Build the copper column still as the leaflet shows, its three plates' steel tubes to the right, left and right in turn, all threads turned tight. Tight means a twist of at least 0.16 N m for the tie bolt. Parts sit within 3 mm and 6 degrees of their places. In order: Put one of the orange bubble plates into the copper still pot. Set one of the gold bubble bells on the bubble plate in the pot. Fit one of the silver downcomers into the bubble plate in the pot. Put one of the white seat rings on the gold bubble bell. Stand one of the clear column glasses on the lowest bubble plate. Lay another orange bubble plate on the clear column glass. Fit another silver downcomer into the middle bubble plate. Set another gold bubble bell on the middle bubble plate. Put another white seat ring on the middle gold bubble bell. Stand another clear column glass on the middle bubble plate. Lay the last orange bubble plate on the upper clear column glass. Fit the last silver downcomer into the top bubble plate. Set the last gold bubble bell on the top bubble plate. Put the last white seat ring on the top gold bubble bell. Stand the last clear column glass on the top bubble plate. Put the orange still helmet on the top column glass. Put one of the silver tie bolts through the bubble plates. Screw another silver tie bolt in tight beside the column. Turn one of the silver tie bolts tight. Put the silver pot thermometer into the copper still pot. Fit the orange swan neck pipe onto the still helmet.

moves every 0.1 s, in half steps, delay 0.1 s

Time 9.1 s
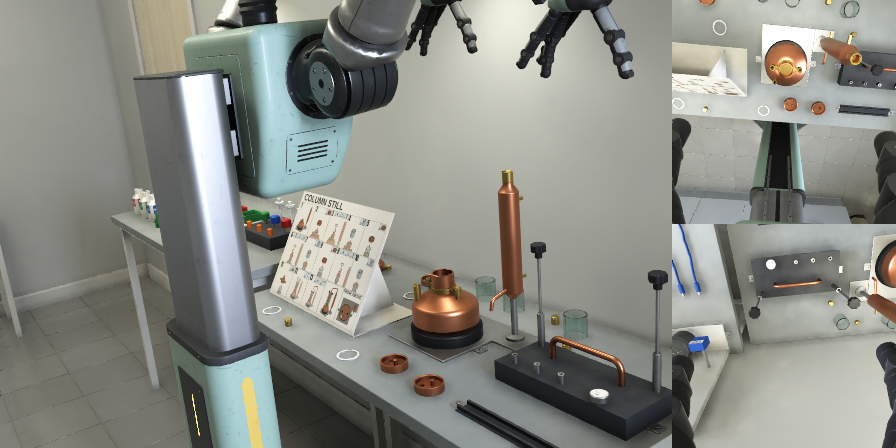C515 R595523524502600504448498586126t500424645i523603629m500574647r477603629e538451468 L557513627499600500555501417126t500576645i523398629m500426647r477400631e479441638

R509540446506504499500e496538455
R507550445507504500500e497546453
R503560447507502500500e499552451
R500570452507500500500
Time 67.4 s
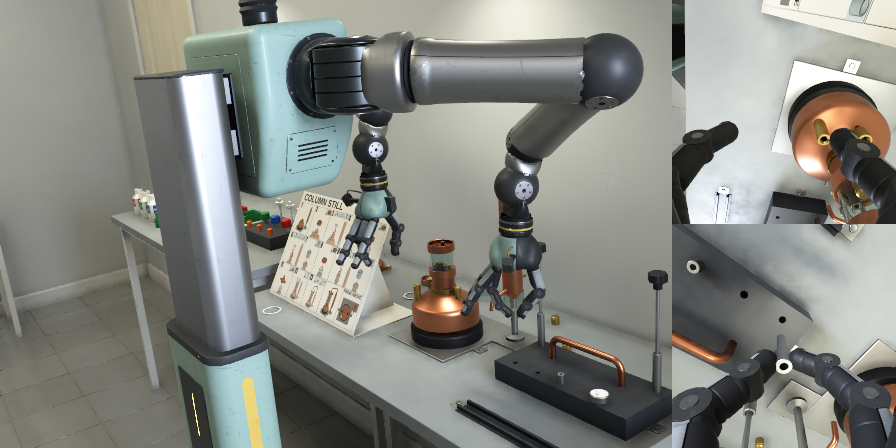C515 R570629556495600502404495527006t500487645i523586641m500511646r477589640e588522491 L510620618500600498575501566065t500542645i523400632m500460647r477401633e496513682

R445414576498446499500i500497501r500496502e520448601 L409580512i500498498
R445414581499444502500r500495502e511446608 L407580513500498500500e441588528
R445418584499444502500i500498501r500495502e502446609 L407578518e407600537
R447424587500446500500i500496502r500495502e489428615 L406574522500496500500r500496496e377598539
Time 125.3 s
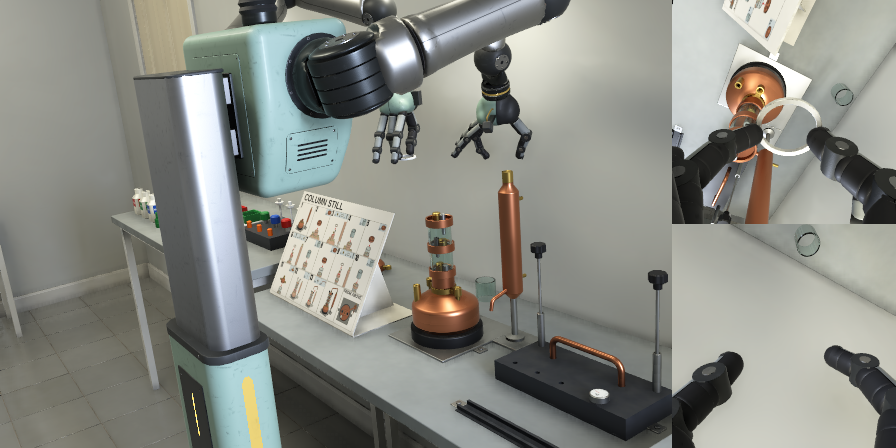C515 R588574645512592536408497540057t500461645i523602629m500537647r477602629e584493547 L533568642501600500563499578030t500526644i523417643m500477646r477419644e472470682

L537550407500544500500
L538562413500526500500
L533564428498512499500
L525558444498504499500
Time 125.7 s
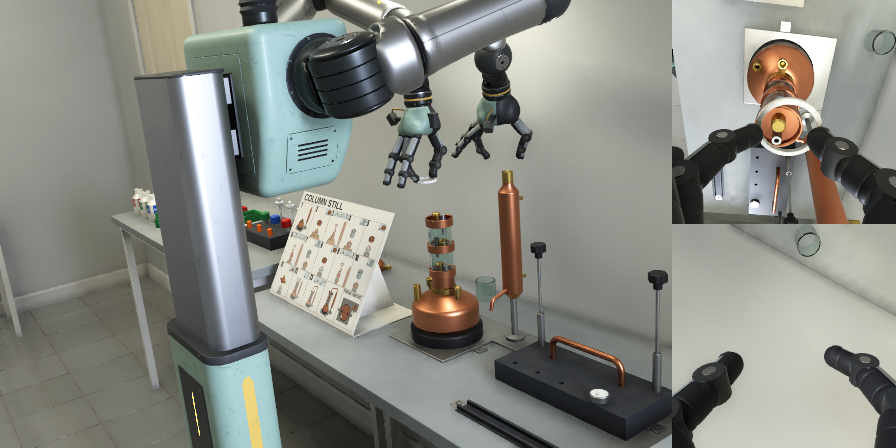C515 R589574645512592536408497540057t500461645i523602629m500537647r477602629e584493547 L541580623500600501583500556030t500526644i523417643m500477646r477419644e492473671

L517544463
L510528478
L502512489
L499502497
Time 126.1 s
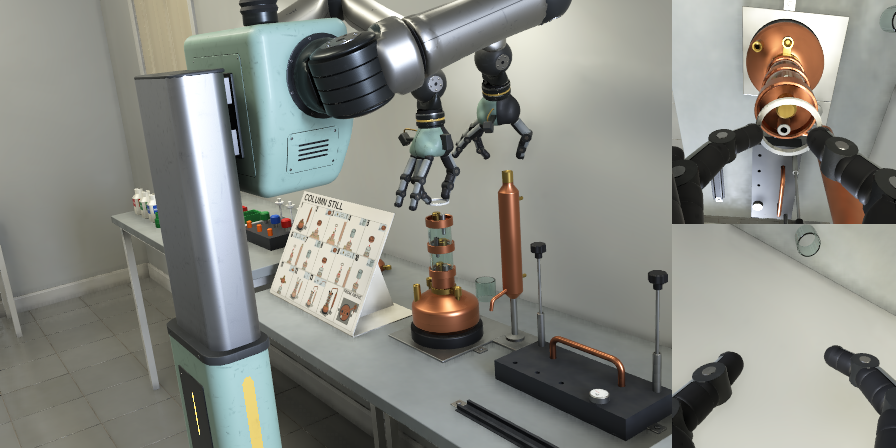C515 R589574645512592536408497540057t500461645i523602629m500537647r477602629e584493547 L545589615500600500584500555030t500526644i523417643m500477646r477419644e502480665

hold
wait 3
L497498501
R496500499
hold
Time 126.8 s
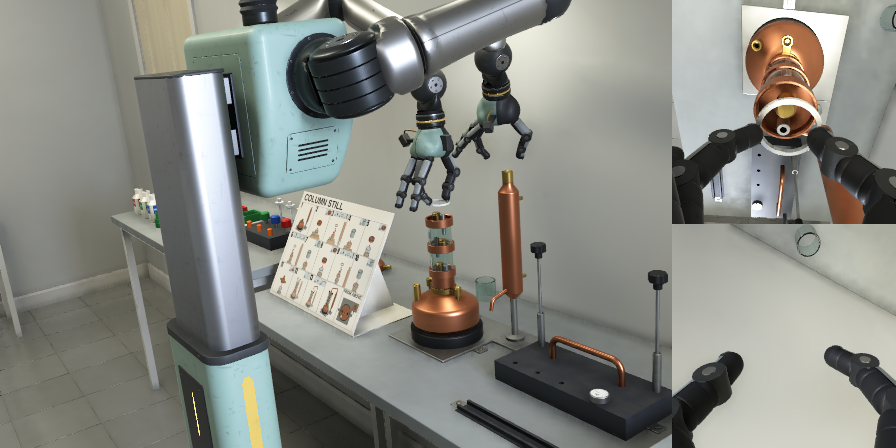C515 R589574645512592536408497540057t500461645i523602629m500537647r477602629e584493547 L545589616500600500583500555030t500526644i523417643m500477646r477419644e502480665

hold
R498498499
L497500498
L498512496498500499500
L496524495497500498500
L498526496
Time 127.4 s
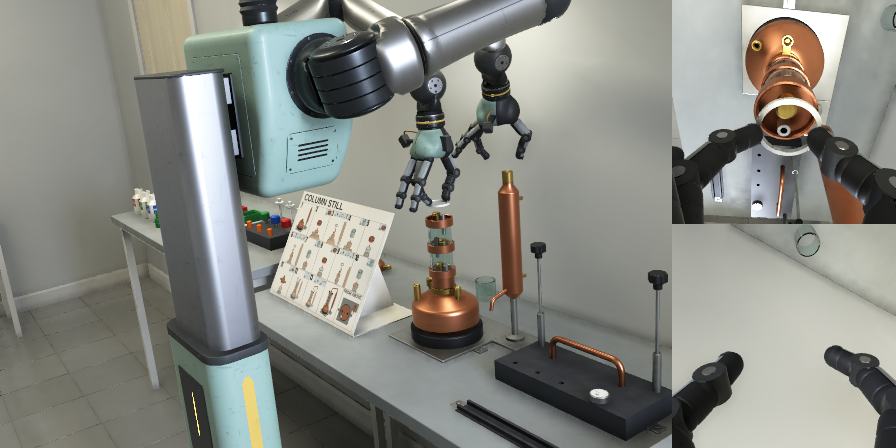C515 R588574645512592536408497540057t500461645i523602629m500537647r477602629e584493547 L545590615501600499583500555030t500526644i523417643m500477646r477419644e503481666

L498522499
L497518498
L498514499
L498508499
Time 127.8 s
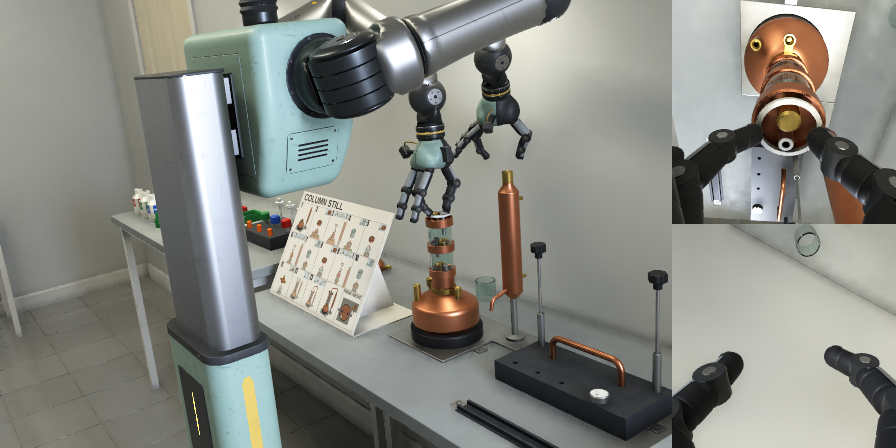C515 R588574646512592536408497540057t500461645i523602629m500537647r477602629e584493547 L545595615501600498583500555030t500526644i523417643m500477646r477419644e504485666

hold
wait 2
Lt500493498i500499499m500510497r500498498
Lt500498499i500491494m500503499r500490494
Lt500504500i500488492m500495500r500483489
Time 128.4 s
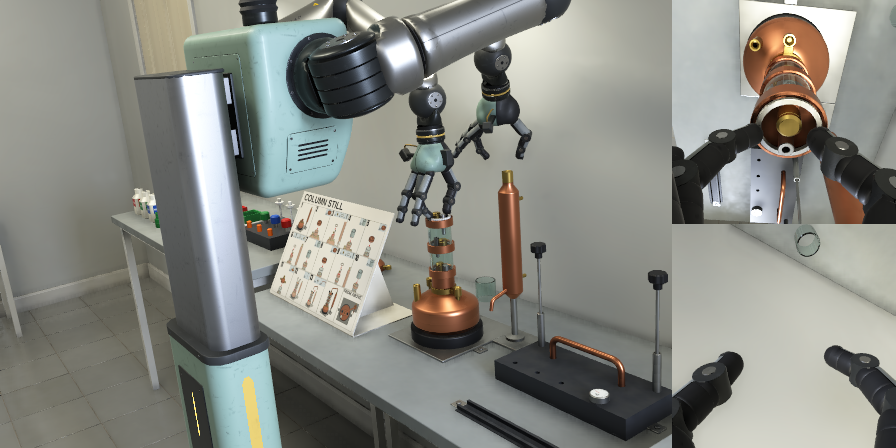C515 R588574645512592536408497540057t500461645i523602629m500537647r477602629e584493547 L545596615501600498583500555030t500526644i523417643m500477646r477419644e504486666

Lt500506501i500487491m500493501r500482487
Lt500506501i500487490m500492501r500489492
R498500499 L498496499m500495501r500493494
R495512504 L498482499m500498500
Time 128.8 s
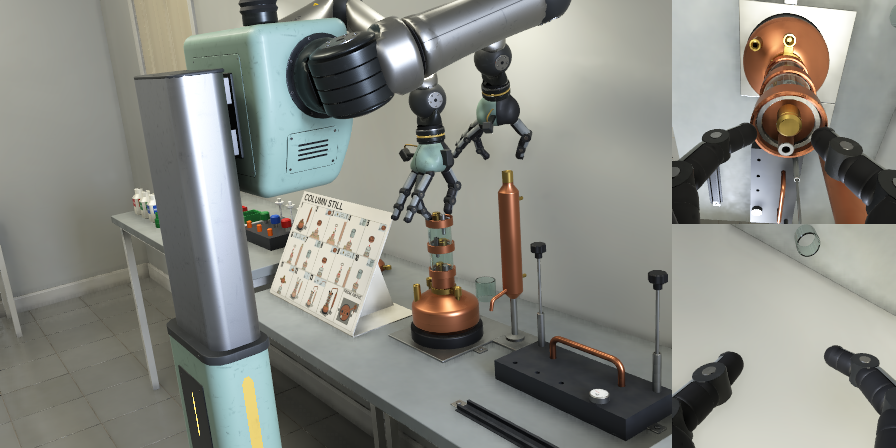C515 R588574645512592536408497540057t500461645i523602629m500537647r477602629e584493547 L545596615501600498583500555040t500530645i523403634m500472646r477401632e504486666

R492528509 L497464501
R488550518 L494440501
R485568526 L492420504
R481590528 L487400513e453438505
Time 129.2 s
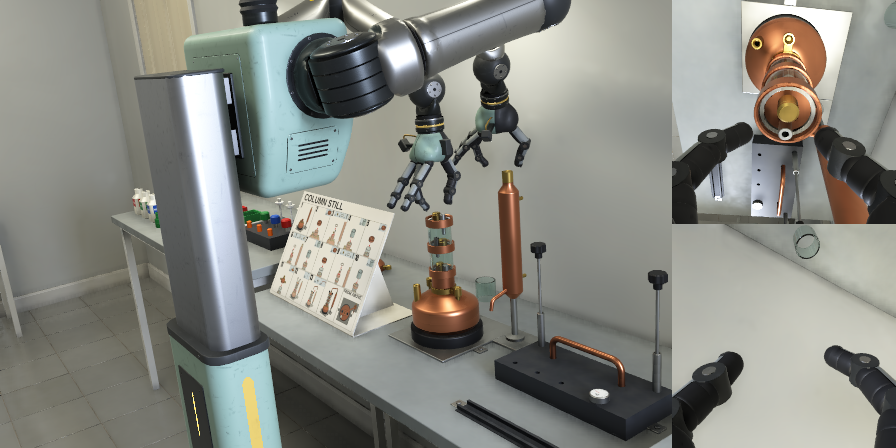C515 R588580648512593536408497540057t500461645i523602629m500537647r477602629e583497550 L544589615501600498583500555044t500531645i523398629m500470646r477397629e502482667

R479604532 L479388525
R478610533 L467394543
R477608535e473566552 L460412565
R475610534 L463440588
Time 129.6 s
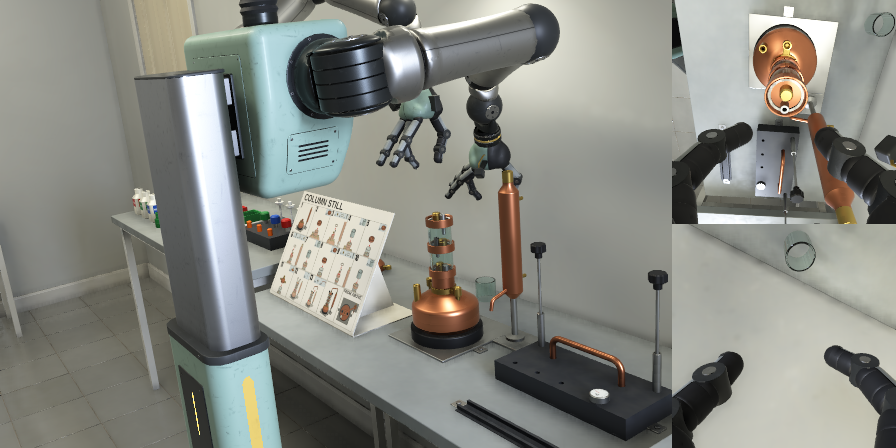C515 R584603655512593536408497540057t500461645i523602629m500537647r477602629e581511559 L540566621502600498583499555044t500531645i523398629m500470646r477397629e488468671

R477610531 L473470607
R478614526500500500500 L490496618500504500500
R483608522 L508514620502510501500e464516529
R488594514 L519528617502514501500e486518517
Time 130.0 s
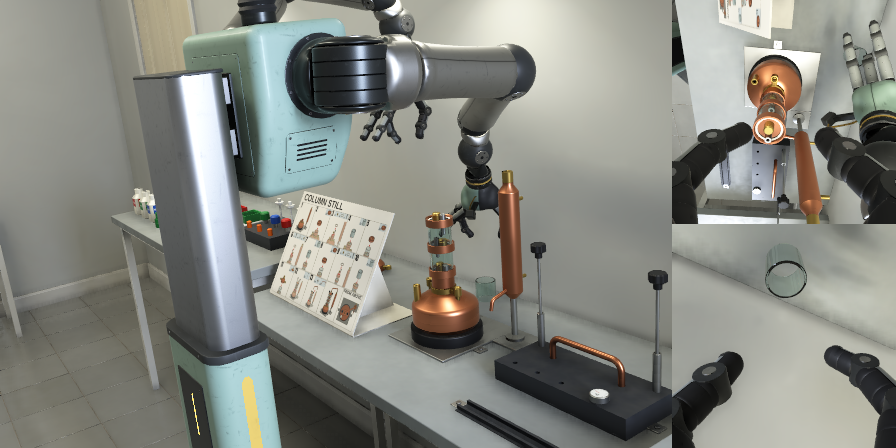C515 R579628662512593535408497540057t500461645i523602629m500537647r477602629e573527570 L535558644502600498584500554044t500531645i523398629m500470646r477397629e471467681

R494576506 L525538612502520501500
R496554499 L527546609502524501500
R497536498 L524552609502528501500
R498514499 L519558610503528499500
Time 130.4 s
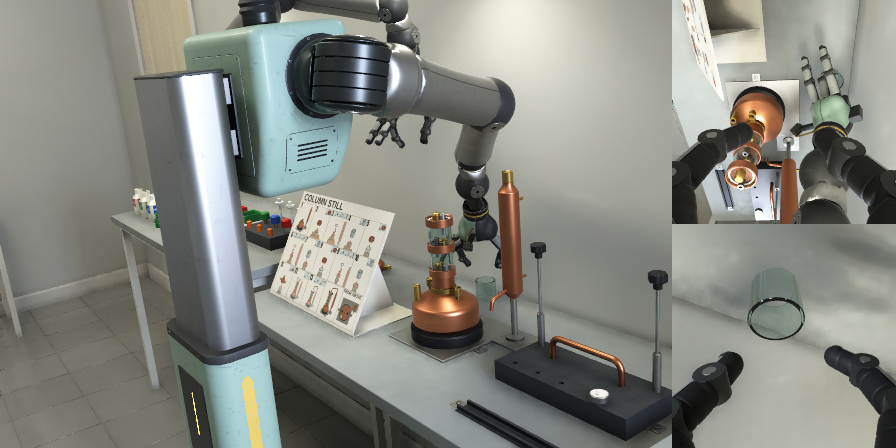C515 R577646665512593535408497540057t500461645i523602629m500537647r477602629e566539575 L539567670500600497591502542044t500531645i523398629m500470646r477397629e469472685

R499502497 L511564608503528499500e522550517
L500568603503528499500e518566524
L489572598503528499500e512568525
L476574594503530499500e506566523
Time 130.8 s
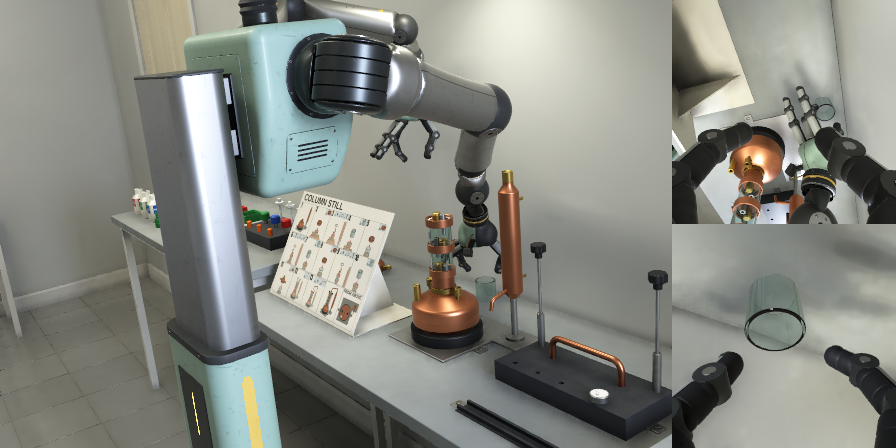C515 R577648665512593535408497540057t500461645i523602629m500537647r477602629e565541575 L542581694498600497598503521044t500531645i523398629m500470646r477397629e472483689

L467576591504530501500e499568523
R498498496 L458576582504528501500e493568522
L450578577502528501500e490568519
L445582574502528501500e486570517
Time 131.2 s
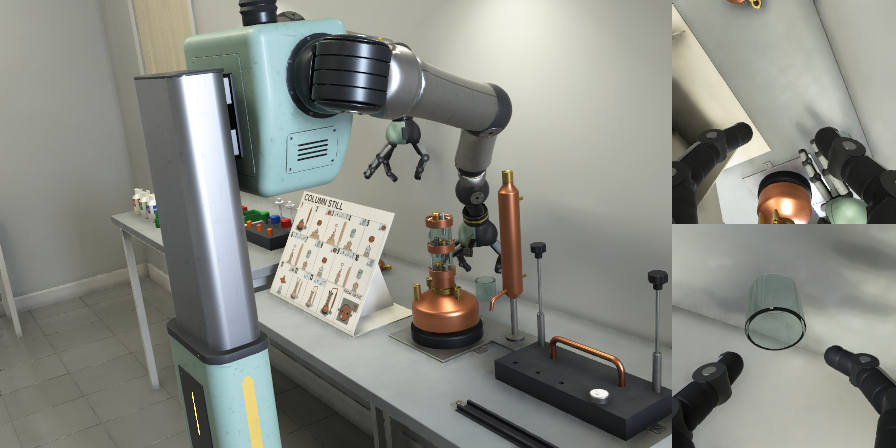C515 R577648665513593535408497540057t500461645i523602629m500537647r477602629e565541575 L535598715496600499600504499044t500531645i523398629m500470646r477397629e471497694

L441584571503528499500e483568515
L440588566503528499500e485568512
L443588558504528501500e491570506
L443594551503524502500e499572497
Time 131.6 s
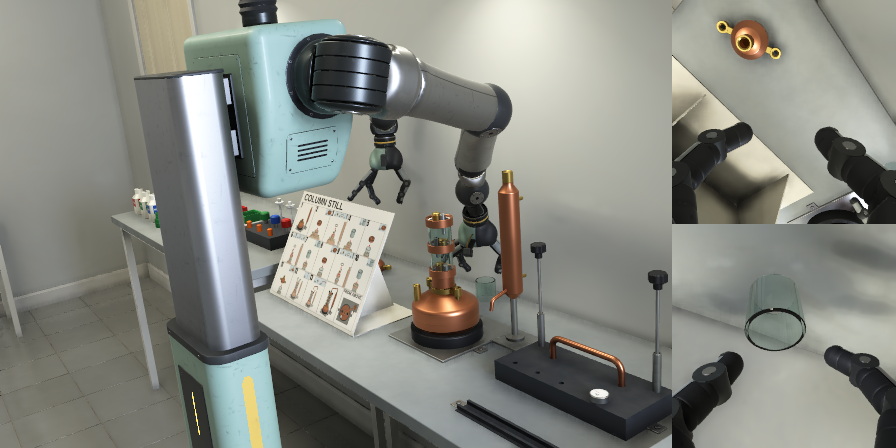C515 R577648665513593535408497540057t500461645i523602629m500537647r477602629e565541575 L522617731496600500598504478044t500531645i523398629m500470646r477397629e466511698

L451596542502518501500
L462590528503512499500
L475578517503508499500
L488556507
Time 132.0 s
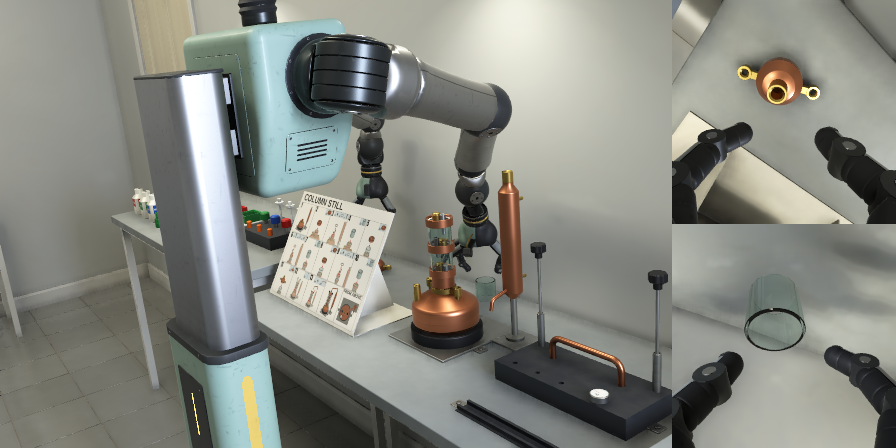C515 R577648665512593535408497540057t500461645i523602629m500537647r477602629e565541575 L511638741494600501593506465044t500531645i523398629m500470646r477397629e467525698

L496536499
L499516497
hold
L498496496
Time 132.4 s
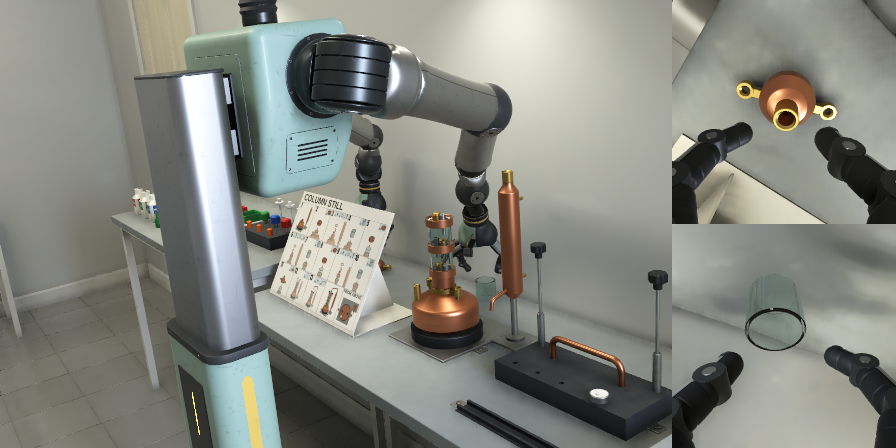C515 R577648665512593535408497540057t500461645i523602629m500537647r477602629e565541575 L510648742494600502593506463044t500531645i523398629m500470646r477397629e470532695

hold
hold
hold
R501498496 L499496494
L500494493
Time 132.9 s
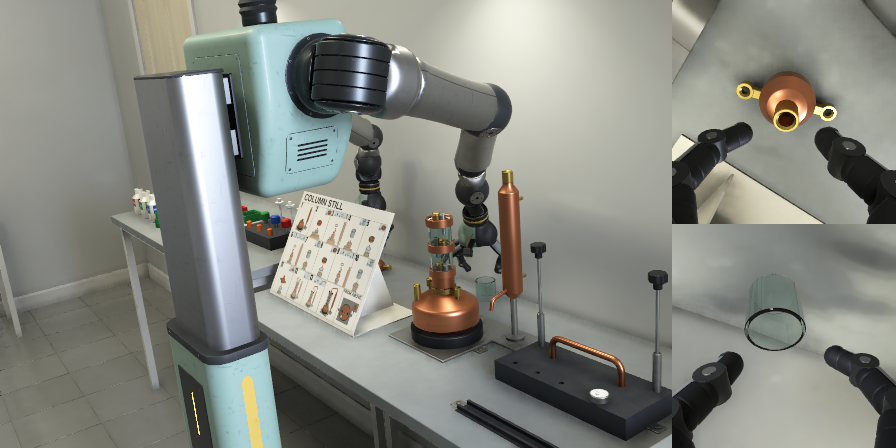C515 R577648665512593535408497540057t500461645i523602629m500537647r477602629e565541575 L509648742495600502593506463044t500531645i523398629m500470646r477397629e469532695

R499496494
hold
hold
R499498497
R501506496 Lt500496500m500503500
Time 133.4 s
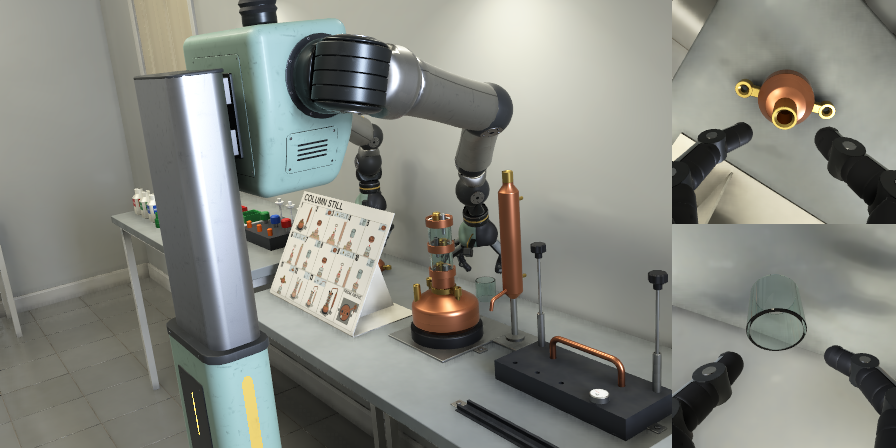C515 R577648665513593535408497540057t500461645i523602629m500537647r477602629e565541575 L510648742495600502593506463044t500531645i523398629m500470646r477397629e469532696

R503522495500498500500 Lt500495500m500505500
R504538493 Lt500495500
R503548495 Lt500499500m500501500
R499546497 Lt500495499i500502502m500506499r500502502
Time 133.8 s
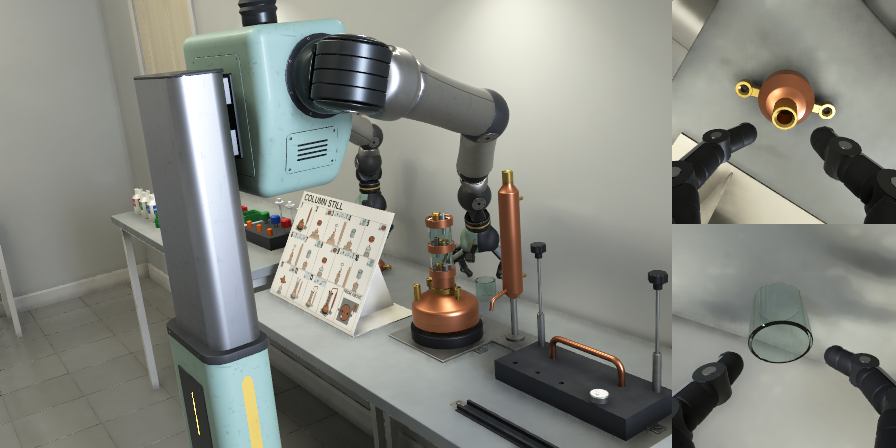C515 R578653664512593535408497539057t500461645i523602629m500537647r477602629e563544575 L510648742495600502593506463036t500528645i523398629m500474646r477397629e469532696

R498532499 Lt500499500i500499500m500501500r500501500
R498518496 Lt500498500i500501500m500503500
Lt500500501i500500499m500499500r500499499
Li500499499r500496496
